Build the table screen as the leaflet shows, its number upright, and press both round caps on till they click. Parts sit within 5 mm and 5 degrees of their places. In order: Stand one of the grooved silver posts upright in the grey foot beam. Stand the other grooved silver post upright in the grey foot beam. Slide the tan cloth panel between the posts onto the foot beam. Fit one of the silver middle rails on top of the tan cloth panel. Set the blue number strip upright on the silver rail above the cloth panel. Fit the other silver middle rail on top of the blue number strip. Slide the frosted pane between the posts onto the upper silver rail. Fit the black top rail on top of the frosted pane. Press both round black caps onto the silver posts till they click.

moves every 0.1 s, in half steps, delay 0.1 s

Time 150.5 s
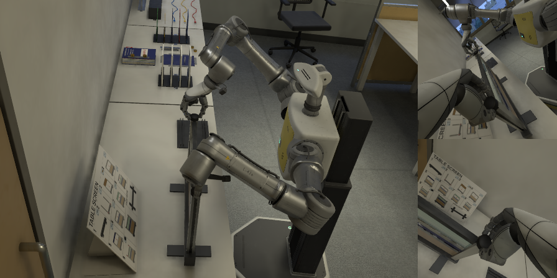C538 R511735591507600504400507496027t515529634i526573635m507572635r489547560e548678677 L516734485501600506508505400028t515472634i526428635m507427635r489454560e596707446

R504510503t503544480i497476492m499479491 L504510503t503455480i497524491m499522490
R504516503t503545479 L504516503t503455479
R502524502t503545478i496475491m499479490e495506495 L502522500t503454478i496524491
R500530502t503545478r500501499 L498528500t503454478r500500499
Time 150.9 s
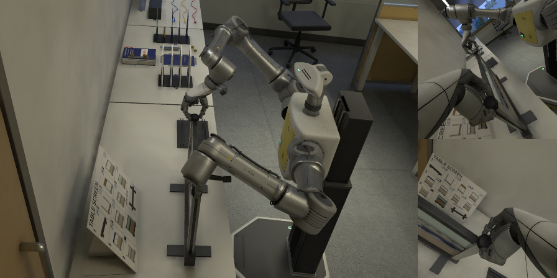C538 R511736591506600503400506496025t515530633i527572635m506570634r489546561e547678677 L516735485500600506508506400026t515471634i527429635m508428634r489454561e597707446

R500536502t506545478i496476491m499478490 L498534500t506454477m498522490
R498536500t506545478m499480491 L498536500t506454478
Rt506545478m500480492 L498528502t506455478i495523492
R500534502503500494500t506545478i496478492 Lt506455478m498521491
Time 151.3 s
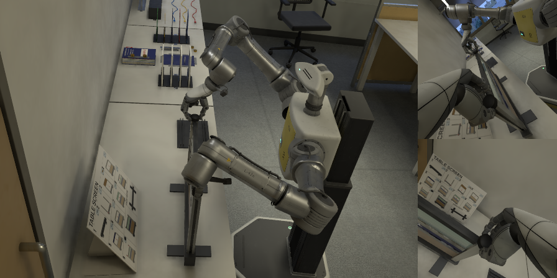C538 R511736591505600502400505495024t515529633i527570634m506569633r489547560e547678676 L516736485500600506508506400024t515470633i527429635m508430633r489454560e596708445

R500534502t506545478 Lt506455478
Rt506545478 L498528500t506455478
Rt506545478 Lt506455478
Rt506545478 Lt506455478
R500524500t506545478 L498520500t506455478
R500508500t506545478 L498506500t506455478
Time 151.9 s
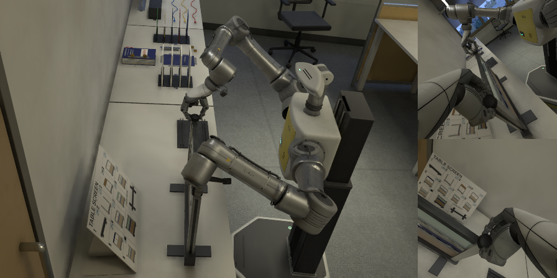C538 R511736591505600503400505496024t515529633i526571634m506569633r489547560e547678676 L516736485500600506508506400024t515470633i526429635m508430633r489454560e596708446

R500498502t502525492i498488497m500490496 L498498500t502476492i498512497m499511497
R504498503t500500499i500499500m500499499 L502496502t500501500i500501500m500501500
R507496503t500499500i500500499m500500499 L506494503i500500499m500500499
R507494503i500501500 L507492503m500500499
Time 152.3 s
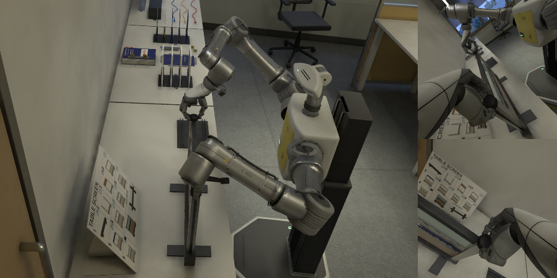C538 R510736591507600504400507496028t515526633i527571634m507570634r489547560e548678676 L515736485501600506508505400028t515472634i527428635m508429634r489454560e596708446

R506494503t500501500m500500499 L506492503t500499499i500499499m500500499
R504492503i500501500m500501499 L503492505i500499500m500499499
R504482503t500497499i500504500m500504500r500500501 L503480505t500503500i500496501m500496500r500500501
R504464503t499492499i499510500m500510501r500498505 L504462503t499507500i499491501m500490501r500502505
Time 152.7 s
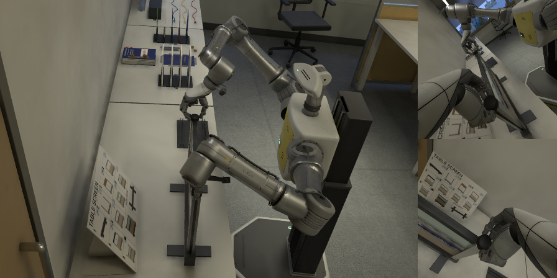C538 R511735591507600504400508496031t514525634i527574635m507572633r489547560e548677676 L516735485501600505508505400032t515474633i527425635m508427634r489454560e596707446

R510456502t499491500i499512501m500512502r500499505 L504456501t498510500i499490500m499488501r500503507
R520462504t499495501i499507501m500508502r500499506 L504462503t499506500i499494500m499493501r500503507
R540468506i500501501m500503501r500499505 L520468504m499498501r500501506
R566468507r500498505 L546468505
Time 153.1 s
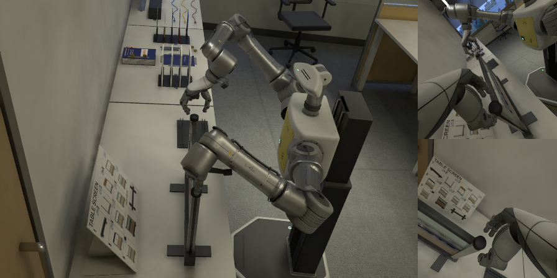C538 R514726591507600504400507496051t513517634i526585635m507584635r489545567e551674677 L516726485501600506508506400050t513482633i526416635m507415635r489457568e595706446

R584468508i500499500e531470508 L576466507i500501500
R586472507r500499502e531470506 L598470509r500500501
R574478506 L594478510
R554486506 L570486508
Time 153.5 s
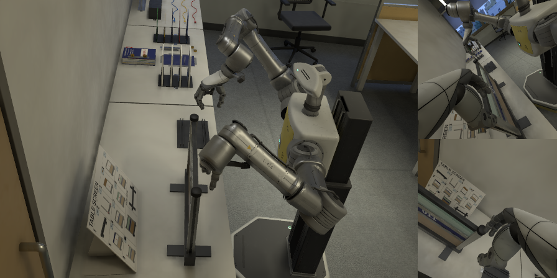C538 R530720592507600504400507495050t513517634i526584636m507584635r489543571e558668679 L533720486500600505508505400050t513482634i526416635m507416636r489457571e611705445

R529492506 L542492506
R512496502
L504498503
hold
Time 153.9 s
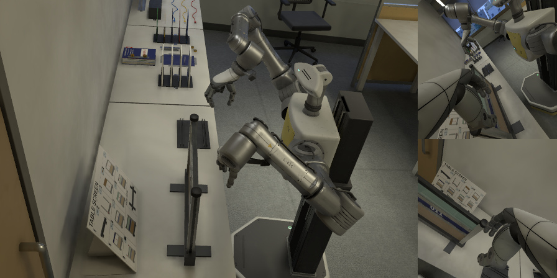C538 R536719593507600504400507496050t513517634i526584636m507584635r489543571e559667679 L540719487500600505508505400050t513482634i526417635m507416636r489457571e615705445

R504500503
hold
L504498503
L504498503
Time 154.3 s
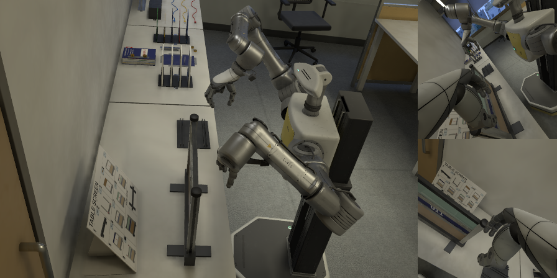C538 R536719593507600504400508496050t513517634i526584636m507584635r489543571e559667679 L540719487501600505508505400050t513482634i526417635m507416636r489457571e615705445

R504500503
hold
hold
L504498503
hold
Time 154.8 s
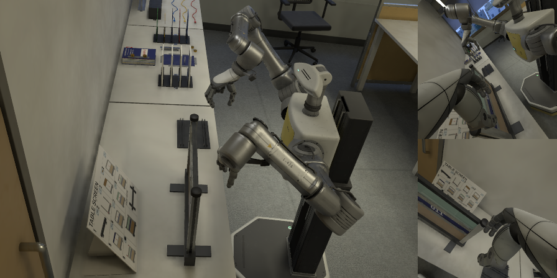C538 R536719593507600504400508496050t513517634i526584636m507584635r489543571e559667679 L541719487501600505508505400050t513482634i526417635m507416636r489457571e615705445

hold
hold
hold
hold
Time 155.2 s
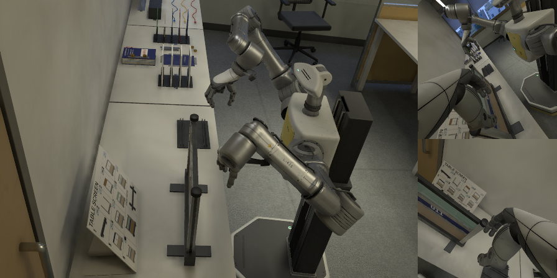C538 R536719593507600504400508496050t513517634i526584636m507584635r489543571e559667679 L541719487501600505508505400050t513482634i526417635m507416636r489457571e615705445

hold
hold
hold
hold
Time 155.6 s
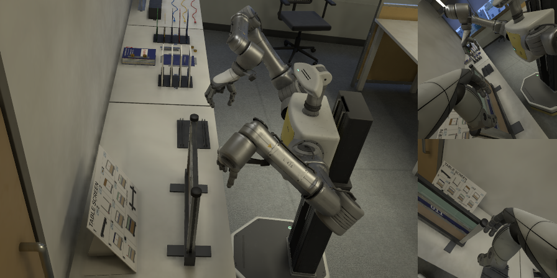C538 R536719593507600504400508496050t513517634i526584636m507584635r489543571e559667679 L541719487501600505508505400050t513482634i526417635m507416636r489457571e615705445

done
